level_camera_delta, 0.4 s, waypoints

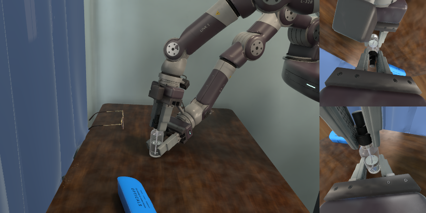R 10 403 758, -66 35 -67, -72 -1 70, 38. L 13 330 759, -19 97 -15, 64 0 -77, 25. Camera 432, 2 34 94, 100 -5 0

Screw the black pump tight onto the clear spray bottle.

R499501501499500499496 L502501498500570499496
